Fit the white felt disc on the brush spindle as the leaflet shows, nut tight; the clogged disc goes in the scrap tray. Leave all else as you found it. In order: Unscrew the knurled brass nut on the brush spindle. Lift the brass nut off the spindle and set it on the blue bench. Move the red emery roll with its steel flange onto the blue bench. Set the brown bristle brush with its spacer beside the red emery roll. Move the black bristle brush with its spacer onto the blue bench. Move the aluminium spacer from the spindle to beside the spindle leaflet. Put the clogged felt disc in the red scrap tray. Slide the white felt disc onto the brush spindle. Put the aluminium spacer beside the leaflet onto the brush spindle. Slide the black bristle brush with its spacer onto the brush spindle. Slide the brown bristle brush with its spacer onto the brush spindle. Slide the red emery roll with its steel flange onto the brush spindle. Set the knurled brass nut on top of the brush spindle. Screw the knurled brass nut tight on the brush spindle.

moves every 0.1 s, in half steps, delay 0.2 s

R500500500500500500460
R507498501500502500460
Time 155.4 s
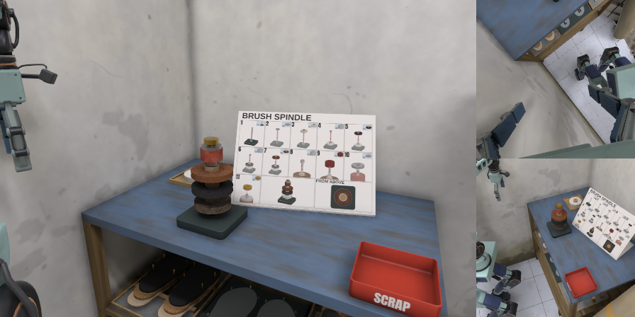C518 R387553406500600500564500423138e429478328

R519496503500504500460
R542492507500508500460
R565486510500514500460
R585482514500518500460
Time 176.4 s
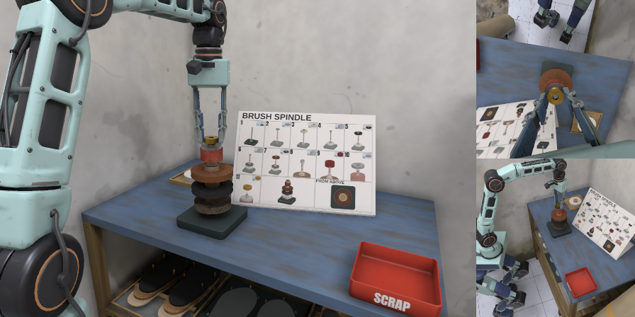C518 R483549447500600500400500501037e443482369

R500498500500394500500
R500498500500398500500
R500498500500396500500
R500498500500396500500
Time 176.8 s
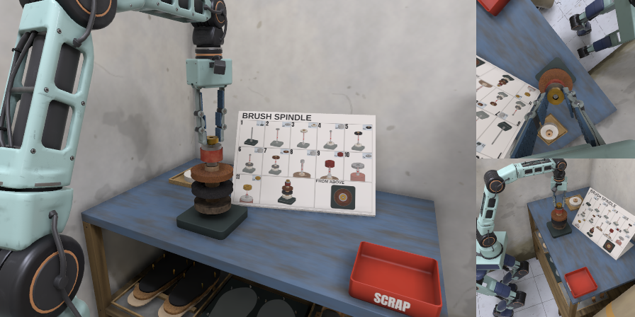C518 R483549447500600500425500433037e445482368

R500498500500396500500
R500498500500398500500
R500498500500396500500
R500498500500396500500
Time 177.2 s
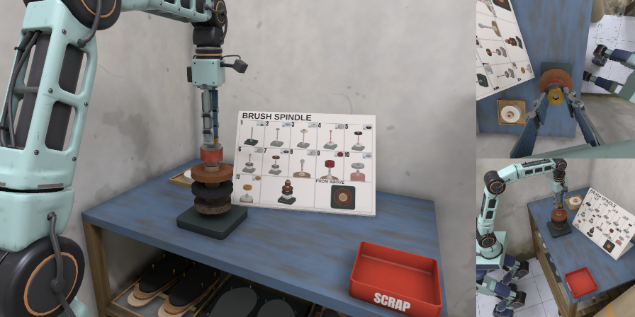C518 R483549447500600500493500400037e446482367

R500498500500396500500
R500498500500396500500
R500496500500398500500
R500496500498396499500
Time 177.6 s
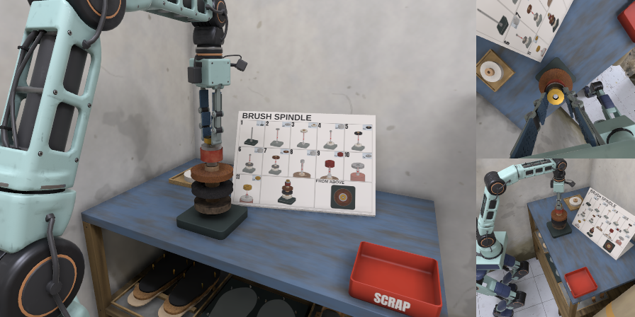C518 R483549447499600500566501425037e448482366

R500496500501398498500
R500496500501398498500
R500496500501396498500
R500496500498396499500
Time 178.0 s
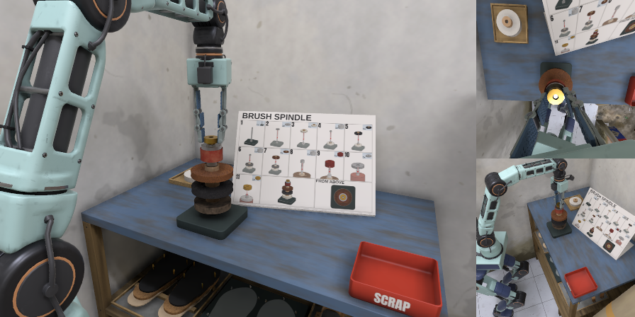C518 R483549447499600500600501491037e450482365

R500496500498396499500
R500496500501396498500
R500496500500396500500
R500496500500396500500
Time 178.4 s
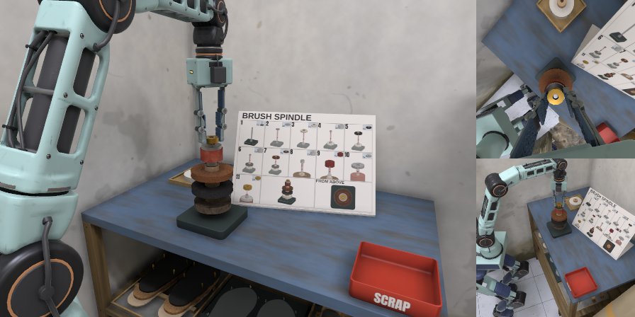C518 R483549447500600500577500564037e452482365

R500496500500396500500e501500498
R500494500500396500500
R500494500500396500500
R500494500500396500500
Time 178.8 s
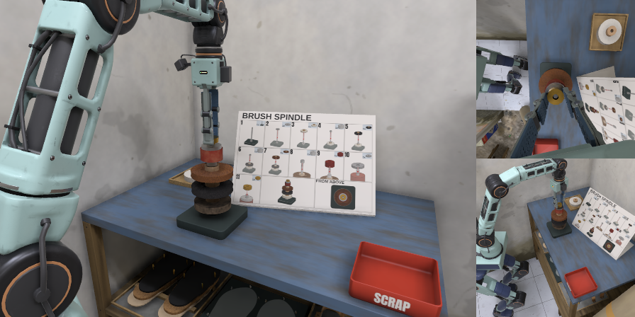C518 R482549447500600500510500600037e453482364

R500494500500400500500
R500494500500418500500
R500494500500440500500
R500494500501468498500
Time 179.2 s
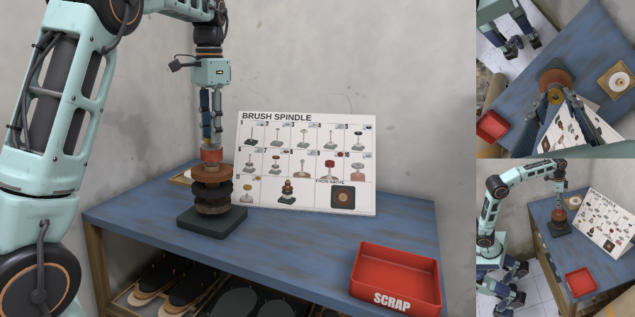C518 R482549447500600500438500578037e455483364

hold
hold
R500500500500500500500
hold
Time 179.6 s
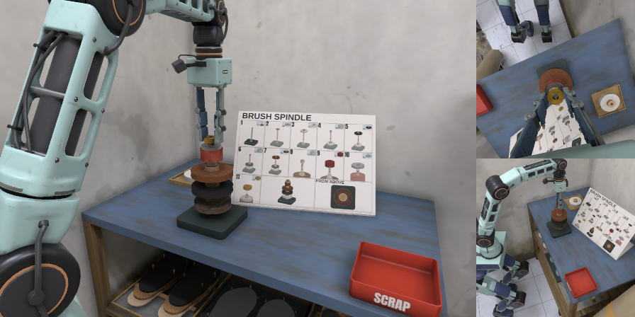C518 R482549447500600500419500558037e456483363

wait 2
R500498500500522500512
R500496500500548500500
R500498500500574500500
R500500500500592500500
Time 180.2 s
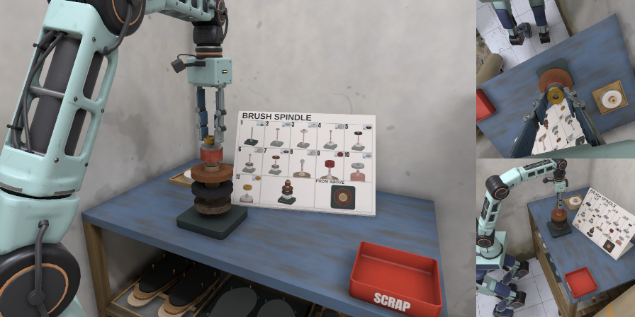C518 R483549447500600500426500567045e456483363

R500502500500602500500
R500500500500602500500
R500500500500602500500
R500500500502604501500
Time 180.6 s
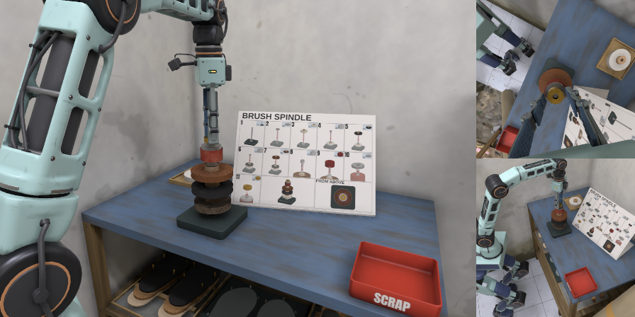C518 R483549447500600500485500599049e454482364

R500500500502604501500
R500500500500602500500
R500500500500602500500
R500500500500604500500
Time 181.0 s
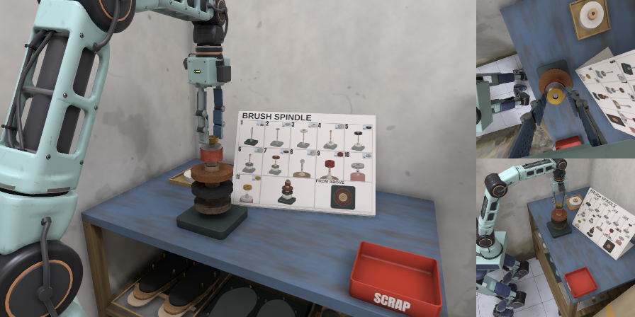C518 R483548447500600501559500581049e452482364

R500500500500602500500
R500500500500602500500
R500500500502604501500
R500500500502604501500
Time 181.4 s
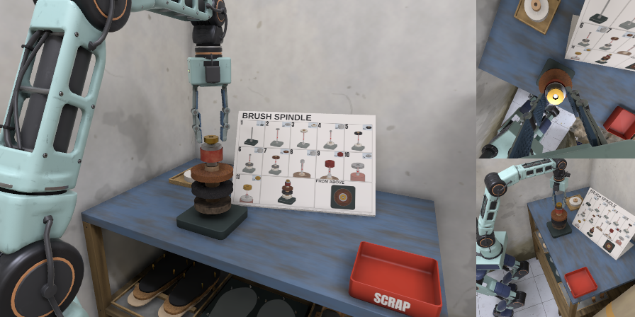C518 R483549447500600500599500517049e450482365

R500500500500604500500
R500500500500604500500
R500500500500604500500
R501500498502604501500
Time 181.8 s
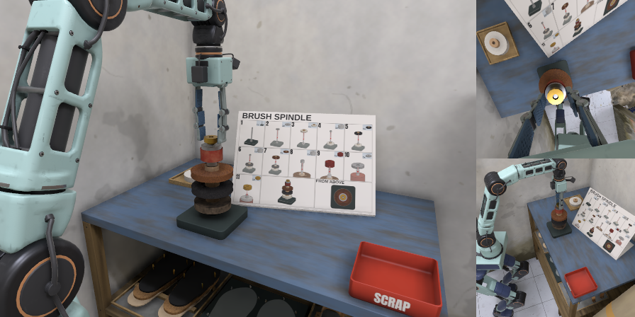C518 R483549447500600500582500443049e449482366

R500502500502604501500
R498500499500604500500
R500500500500604500500
R500500500500604500500
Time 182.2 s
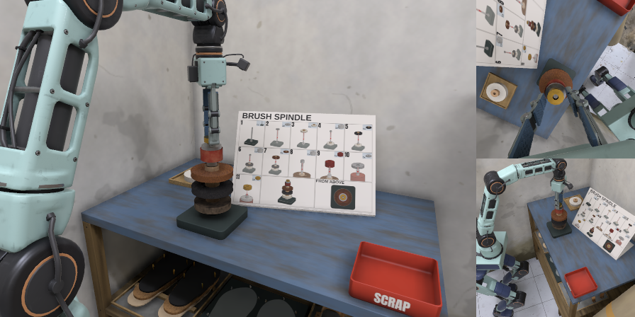C518 R483549447500600500518501402049e447482366

R500500500500602500500
R499500502502602501500
R500500500502604501500
R501500498500604500500
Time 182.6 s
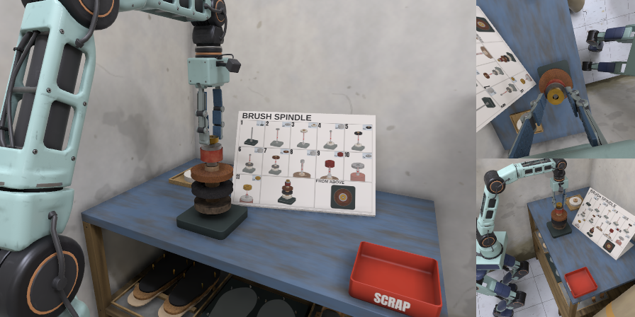C518 R483549447500600500444500417049e445482368

R500502500500602500500
R499500502500600500500
R500500500500582500500
R500500500500554500482
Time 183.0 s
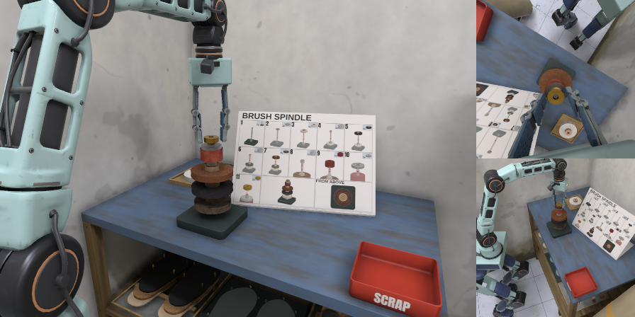C518 R483549447500600500402500480049e444482368

R500500500500510500500
R500500500500466500500
R500500500500430500500
R500500500500406500500
